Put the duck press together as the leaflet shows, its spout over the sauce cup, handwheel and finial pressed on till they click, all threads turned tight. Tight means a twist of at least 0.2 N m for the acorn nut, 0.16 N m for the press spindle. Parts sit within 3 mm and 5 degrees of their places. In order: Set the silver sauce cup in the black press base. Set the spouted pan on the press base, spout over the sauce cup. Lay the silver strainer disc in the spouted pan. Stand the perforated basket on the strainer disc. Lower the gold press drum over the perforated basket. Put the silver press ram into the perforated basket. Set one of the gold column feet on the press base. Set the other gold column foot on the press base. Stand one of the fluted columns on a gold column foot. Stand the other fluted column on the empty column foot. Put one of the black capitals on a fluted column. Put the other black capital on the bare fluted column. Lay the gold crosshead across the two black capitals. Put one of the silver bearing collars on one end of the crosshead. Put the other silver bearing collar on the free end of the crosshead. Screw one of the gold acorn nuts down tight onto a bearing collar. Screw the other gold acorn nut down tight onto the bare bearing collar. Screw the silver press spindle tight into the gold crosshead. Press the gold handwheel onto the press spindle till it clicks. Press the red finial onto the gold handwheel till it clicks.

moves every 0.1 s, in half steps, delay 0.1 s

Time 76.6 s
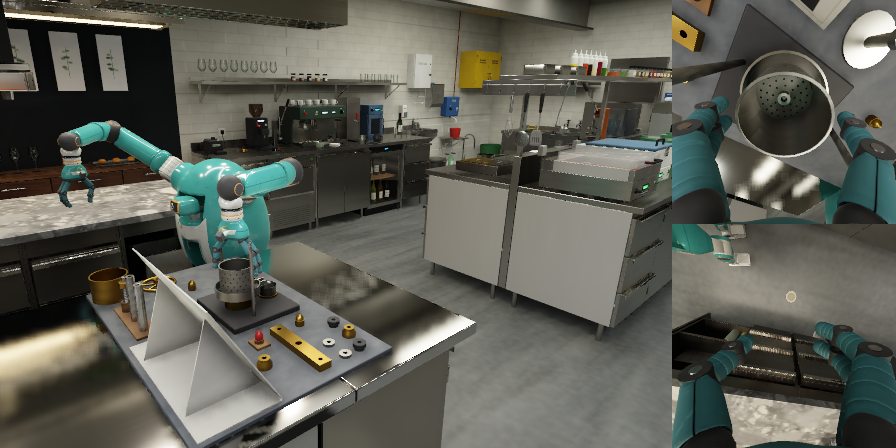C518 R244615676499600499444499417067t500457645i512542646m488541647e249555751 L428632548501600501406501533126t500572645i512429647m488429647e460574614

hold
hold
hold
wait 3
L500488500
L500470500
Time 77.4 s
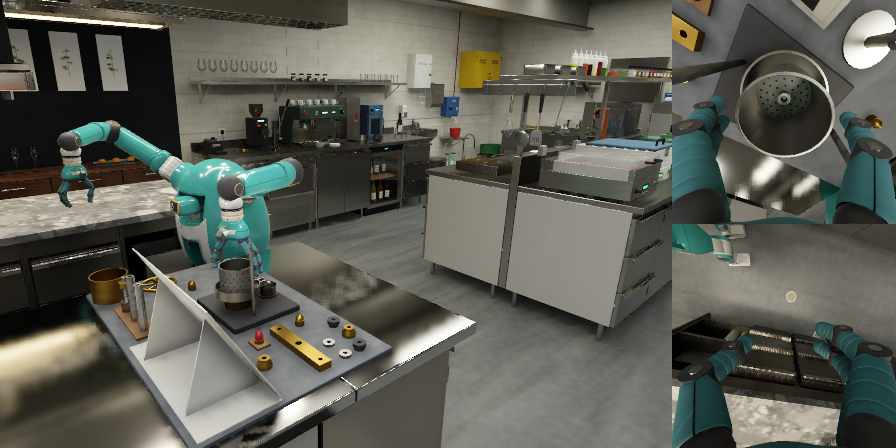C518 R244615676499600499444499417067t500457645i512542646m488541647e249555751 L428632548501600501406501533126t500573645i512429647m488429647e460574614

L489454505500508500500
L470446513500518500500e489480496
L447450520500526500500e482478494
L423460523500530500500e475480489
L408474527502528500500e465484483
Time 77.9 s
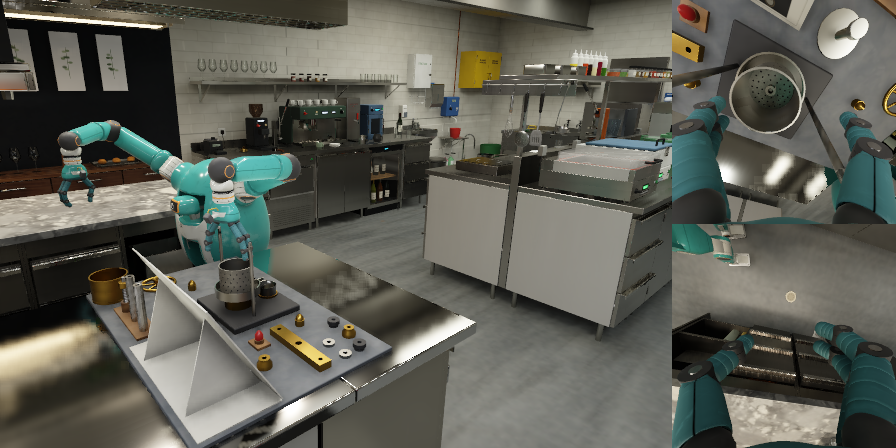C518 R244615677500600499444499417067t500457645i512542646m488541647e249555751 L417619551501600501413501549126t500573645i512429647m488429647e456570613

L401482526500524500500e461484482
L399488525500522500500e454486479
L399496525500520500500e448484479
L399504523500518500500
L398506521500518502500
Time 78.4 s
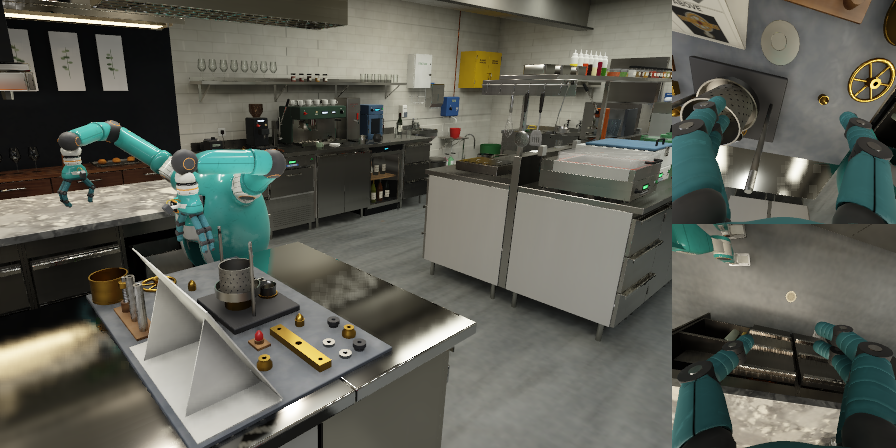C518 R244615676499600499444499417067t500457645i512542646m488541647e249555751 L389617558502600500425501566126t500573645i512429647m488429647e443566607

L400510520500518502500
L398512521500516502500
L398516521500516500500
L400520520500516500500e423496485
L402524518500516500500e422498489
